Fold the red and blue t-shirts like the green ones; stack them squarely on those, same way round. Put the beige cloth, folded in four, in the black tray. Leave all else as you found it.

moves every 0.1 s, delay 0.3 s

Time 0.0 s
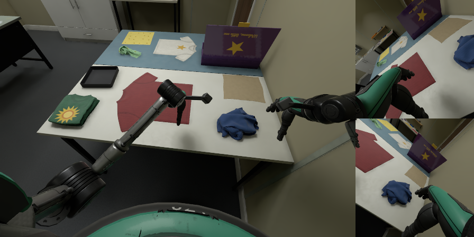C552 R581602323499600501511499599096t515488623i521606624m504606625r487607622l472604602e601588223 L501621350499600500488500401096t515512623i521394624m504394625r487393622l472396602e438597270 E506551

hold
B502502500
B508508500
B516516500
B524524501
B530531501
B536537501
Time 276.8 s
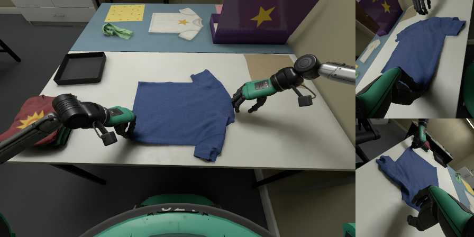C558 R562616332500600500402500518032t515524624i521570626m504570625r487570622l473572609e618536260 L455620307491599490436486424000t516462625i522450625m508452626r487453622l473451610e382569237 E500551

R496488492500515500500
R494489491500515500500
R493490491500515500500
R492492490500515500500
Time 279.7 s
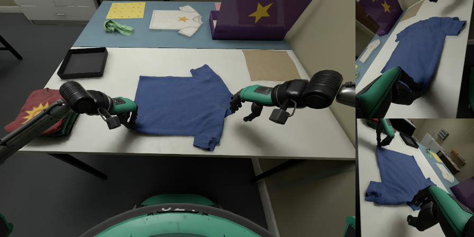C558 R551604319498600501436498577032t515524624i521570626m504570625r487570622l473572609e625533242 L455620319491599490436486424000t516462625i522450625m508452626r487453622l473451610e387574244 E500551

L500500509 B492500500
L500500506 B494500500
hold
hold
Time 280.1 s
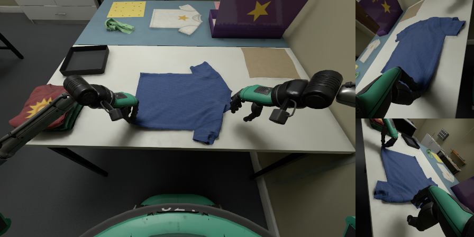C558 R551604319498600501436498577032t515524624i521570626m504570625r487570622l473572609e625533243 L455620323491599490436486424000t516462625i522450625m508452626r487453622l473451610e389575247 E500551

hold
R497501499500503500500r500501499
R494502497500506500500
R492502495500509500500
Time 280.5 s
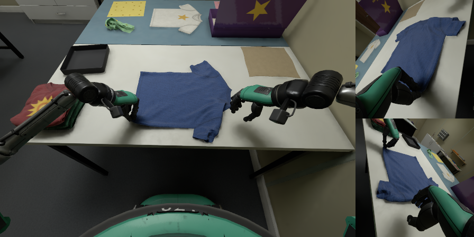C558 R551604319498600501436498577032t515524624i521570626m504570625r487570622l473572609e625533243 L455620325491599490436486424000t516462625i522450625m508452626r487453622l473451610e390575248 E500551

R491503495500511500500
R490504495501512500500
R488504494501513500500
R487504494500514500500
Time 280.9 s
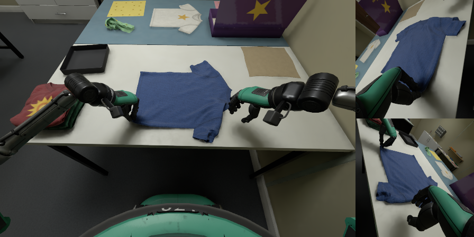C558 R549605317498600501443498582032t515524624i521570626m504570625r487571621l473572609e625533244 L455620325491599490436486424000t516462625i522450625m508452626r487453622l473451610e389575248 E500551

R486504494500515500500
R486505493500516500500
R486505493501516500500
R486505493501516500500
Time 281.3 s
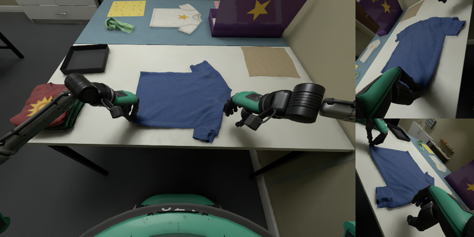C558 R545607315499600502457498590032t515524624i521570626m504570625r487571621l473572609e624534247 L455620325491599490436486424000t516462625i522450625m508452626r487453622l473451610e389575248 E500551

R486504494500515500500
R487503494500515500500
R488504494500514500500e486507524
R489504494500513500500
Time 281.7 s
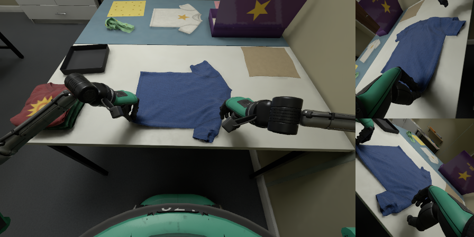C558 R539609313499600503478497598032t515524624i521570626m504570625r487571621l473572609e621537254 L455620325491599490436486424000t516462625i522450625m508452626r487453622l473451610e389575248 E500551

R490504495500511500500
R491503495500510500500
R493502496500508499500
R495501498
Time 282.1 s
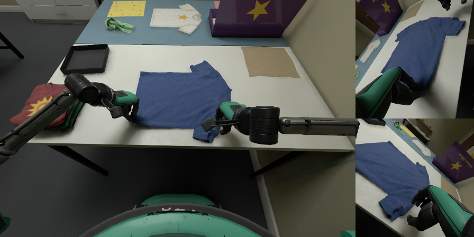C558 R534611310499600503500497600032t515524624i521570626m504570625r487571621l473572609e615542265 L455620325491599490436486424000t516462625i522450625m508452626r487453622l473451610e390575248 E500551

R498501499500501500500
hold
hold
hold
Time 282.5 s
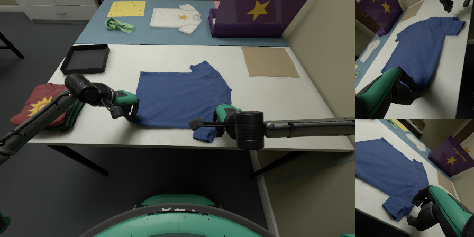C558 R531612309500600503509497600032t515524624i521570626m504570625r487571621l473572609e612544269 L455620325491599490436486424000t516462625i522450625m508452626r487453622l473451610e390575248 E500551

R500502500
R500506500
R499509500
R499510500
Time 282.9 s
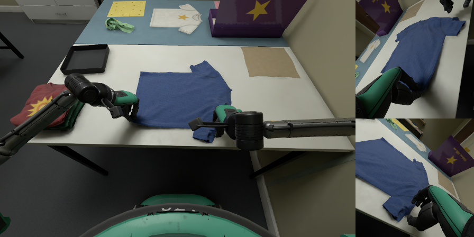C558 R531612309500600503509497600032t515524624i521570626m504570625r487571621l473572609e612544269 L455620325491599490436486424000t516462625i522450625m508452626r487453622l473451610e390575248 E500551

R499511500
R500513500
R500513500
R499512500e496503504
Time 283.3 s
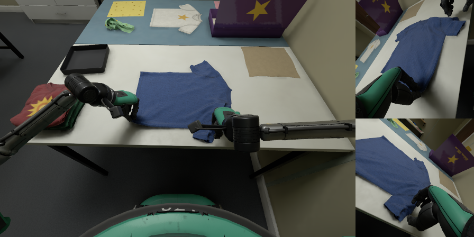C558 R531616309500600503509497600032t515524624i521570626m504570625r487571621l473572609e611545269 L455620325491599490436486424000t516462625i522450625m508452626r487453622l473451610e389575248 E500551

R499512500
R499511501
R500510500
R500508500
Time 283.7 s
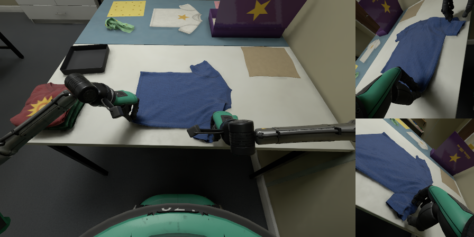C558 R531621309500600503509497600032t515524624i521570626m504570625r487571621l473572609e610547270 L455620325491599490436486424000t516462625i522450625m508452626r487453622l473451610e389575248 E500551

hold
hold
Rt501500500
Rt501499500
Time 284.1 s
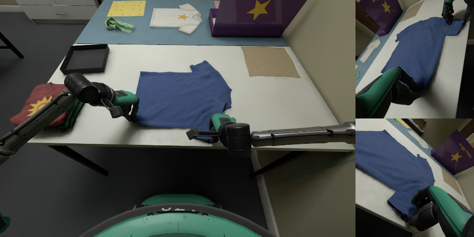C558 R531624309500600503509497600032t515524624i521570626m504570625r487571621l473572609e609549271 L455620325491599490436486424000t516462625i522450625m508452626r487453622l473451610e389575248 E500551

Rm500501500
Rt500505500i500494500m500495500r500496500l500495500
hold
Ri500494500r500496500l500495500
Rt500504500i500494500m500495500r500496500l500495500
R500501500t500504500i500494500m500495500r500496500
Rt500504500i500493499r500496500l500496500
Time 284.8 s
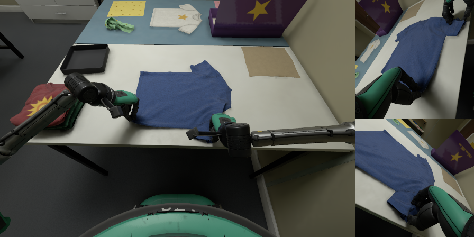C558 R531624309500600503509497600025t515526624i521566626m504567625r487568621l472569609e609549271 L455620325491599490436486424000t516462625i522450625m508452626r487453622l473451610e389575248 E500551

Rt500504500i500493499m500495500r500496500l500496500
Rt500504500i500494499m500496500r500496500l500496500
Rt500505500i500495500m500496500r500496500l500495500
Rt500505500i500495500m500496500r500496500l500496500
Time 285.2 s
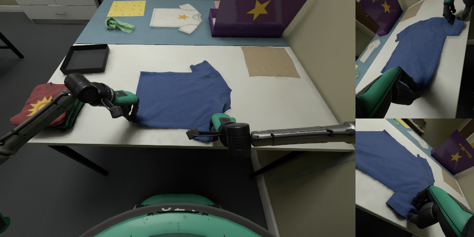C558 R531624310500600503509497600015t515531624i521559626m504561625r487563621l472564609e609549271 L455620325491599490436486424000t516462625i522450625m508452626r487453622l473451610e389575248 E500551

Rt500505500i500495500m500496500r500496500l500495500
Rt500506500i500494499m500496500r500496500l500495500
Rt500507499i500494498m500496500r500496500l500495500
Rm500495500r500496500l501495500
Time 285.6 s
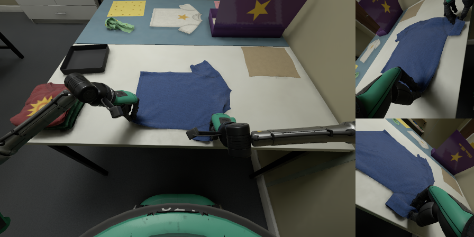C558 R531624310500600503509497600005t515535625i521554626m504556625r487559621l472558609e609549271 L455620325491599490436486424000t516462625i522450625m508452626r487453622l473451610e389575248 E500551

Rt501503499i499497499m500495500r500496500l501495500
Ri499498500m500495500r500495500
Rt502515495i499493497m501498498r500495500
Rt503527489i498486494m501495496r500496500
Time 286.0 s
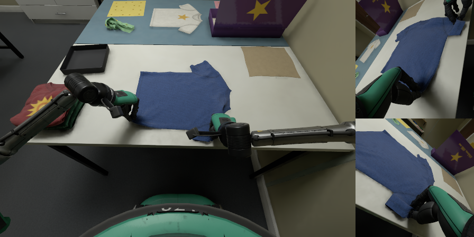C558 R531624310500600503509497600000t514536625i522551626m504552625r487554621l472552609e609549271 L455620325491599490436486424000t516462625i522450625m508452626r487453622l473451610e390575248 E500551

Rt505537483i498482492m501493495
hold
hold
hold
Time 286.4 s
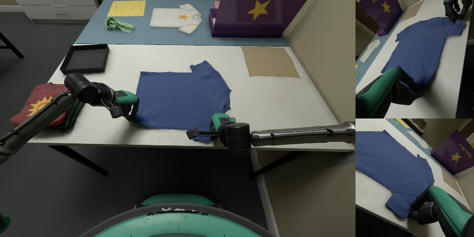C558 R531624310500600503509497600000t514536625i521550625m504550625r487548621l473549609e609549271 L455620325491599490436486424000t516462625i522450625m508452626r487453622l473451610e390575248 E500551

hold
R500501501m500492496
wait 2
Rm502492496
hold
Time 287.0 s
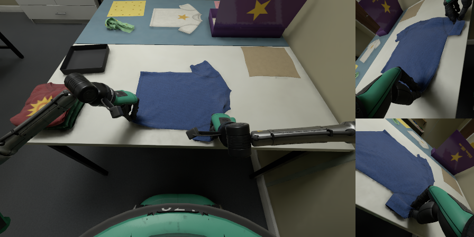C558 R530624310500600503509497600000t514538625i521551626m503550625r487547621l473548609e609549271 L455620325491599490436486424000t516462625i522450625m508452626r487453622l473451610e390575248 E500551

R501501501
hold
hold
hold
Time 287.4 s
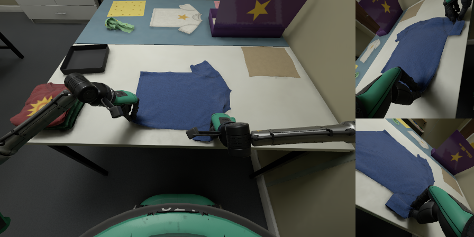C558 R531624310500600503509497600000t514538625i521551626m505550625r487547621l473548609e609549271 L455620325491599490436486424000t516462625i522450625m508452626r487453622l473451610e389575248 E500551

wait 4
R501497500 L500499501500499500500
R503493500499499500500 L500498501500497500500
R504489501498497500500 L500497500499496500500
R505487502497496500500 L500497500499495500500
R505485503497496500500 L500496501499495501500
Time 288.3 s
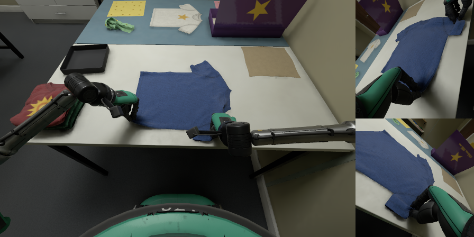C558 R531623310500600502508498600000t514538625i521551626m505550625r487547621l473548609e610548270 L455619325491599490438486423000t516462625i522450625m508452626r487453622l473451610e390575248 E500551

R505484503497497500500 L499495501499494501500
R504484503497497500500 L499494500499494501500
R504483505497496500500 L499494501500494500500
R504482507497496500500 L500493502499494500500
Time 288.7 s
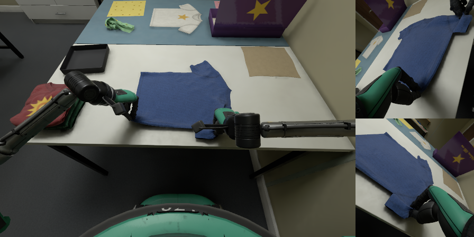C558 R533618311500600499504501600000t514538625i521551626m505550625r487547621l473548609e612545268 L455618325491599488442485420000t516462625i522450625m508452626r487453622l473451610e390576248 E500551

R504481508496497500500e504486498 L500492503499493501500
R504481510496498500500e502486500 L500490505499492501500
R504481512496498500500 L500490506499493501500
R503481514496497500500 L500490506498493501500
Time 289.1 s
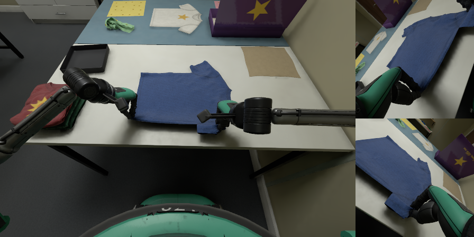C558 R534611312500600495499505600000t514538625i521551626m505550625r487547621l473548609e615541266 L455616325492599486450484415000t516462625i522450626m508452626r487453622l473451610e391576249 E500551

R502482514496497500500 L500490506498493501500
R501483515496498500500 L500491507498493501500
R500485515495498500500 L500492507498493501500
R500486515495499499500 L500494507498493501500
